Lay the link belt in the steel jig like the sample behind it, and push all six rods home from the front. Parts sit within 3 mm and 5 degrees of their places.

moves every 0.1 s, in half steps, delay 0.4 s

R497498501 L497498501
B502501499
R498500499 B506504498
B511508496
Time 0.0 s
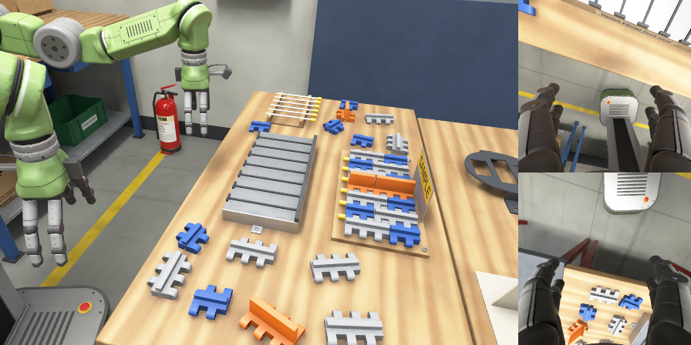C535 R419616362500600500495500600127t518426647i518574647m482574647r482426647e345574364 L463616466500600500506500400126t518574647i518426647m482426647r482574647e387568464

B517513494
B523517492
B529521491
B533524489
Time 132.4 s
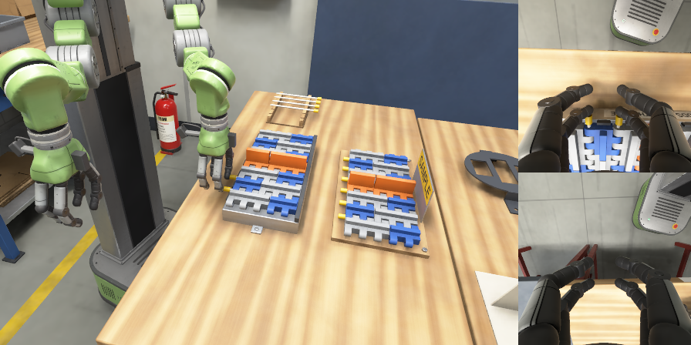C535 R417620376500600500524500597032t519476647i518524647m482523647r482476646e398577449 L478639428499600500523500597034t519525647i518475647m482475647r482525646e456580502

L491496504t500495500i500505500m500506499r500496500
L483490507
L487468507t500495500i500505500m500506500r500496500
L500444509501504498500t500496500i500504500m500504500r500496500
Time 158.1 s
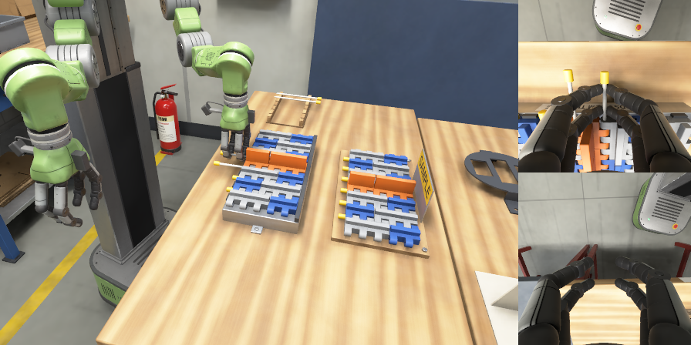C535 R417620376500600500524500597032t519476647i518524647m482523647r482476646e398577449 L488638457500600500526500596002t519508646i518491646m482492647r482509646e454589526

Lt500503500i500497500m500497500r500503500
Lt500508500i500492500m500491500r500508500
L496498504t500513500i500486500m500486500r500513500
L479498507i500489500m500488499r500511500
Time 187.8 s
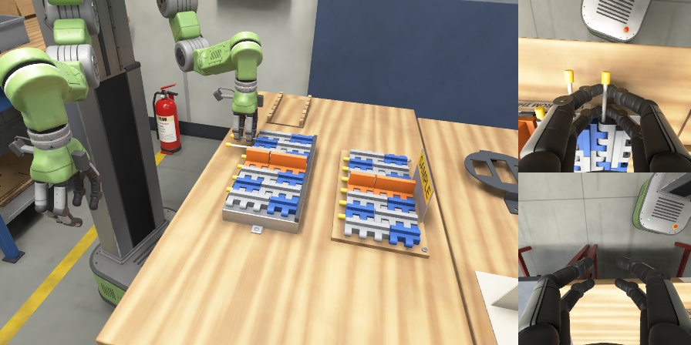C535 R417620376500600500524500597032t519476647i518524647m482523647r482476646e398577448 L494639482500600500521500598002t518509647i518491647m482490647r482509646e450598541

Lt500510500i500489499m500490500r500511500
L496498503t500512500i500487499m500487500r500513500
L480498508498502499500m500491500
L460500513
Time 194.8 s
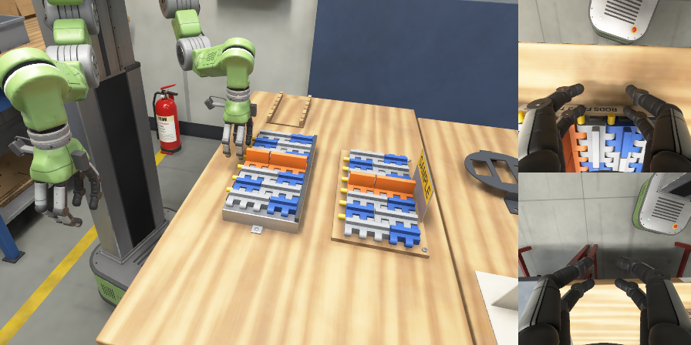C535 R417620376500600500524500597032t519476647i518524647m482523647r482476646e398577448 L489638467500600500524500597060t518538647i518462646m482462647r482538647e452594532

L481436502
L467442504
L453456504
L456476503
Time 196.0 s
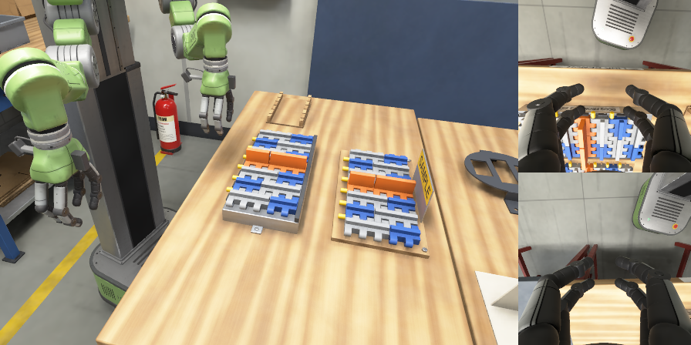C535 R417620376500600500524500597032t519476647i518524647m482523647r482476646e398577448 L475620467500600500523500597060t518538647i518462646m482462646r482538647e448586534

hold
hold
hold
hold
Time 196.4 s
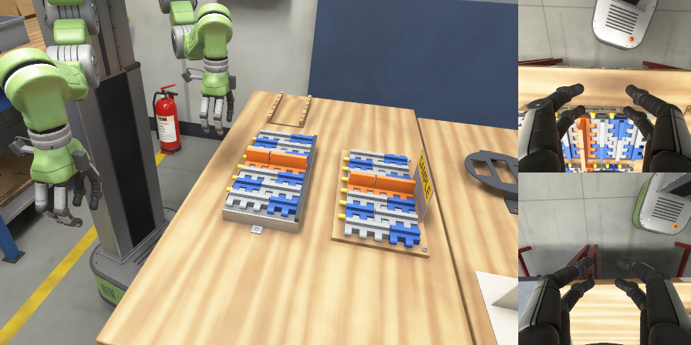C535 R417620376500600500524500597032t519476647i518524647m482523647r482476646e398577448 L476620467500600500523500597060t518538647i518462646m482462646r482538647e448586534

hold
hold
hold
hold
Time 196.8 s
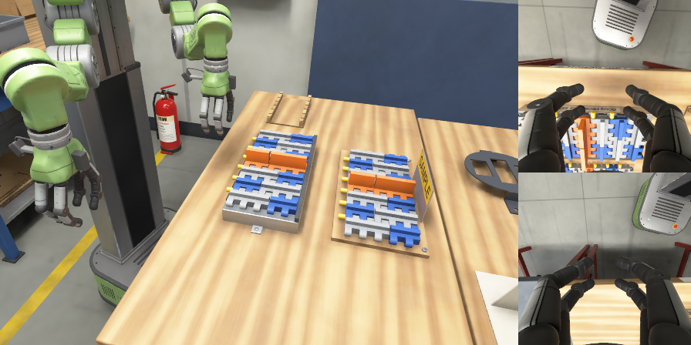C535 R417620376500600500524500597032t519476647i518524647m482523647r482476646e398577448 L476620467500600500523500597060t518538647i518462646m482462646r482538647e448586534

done
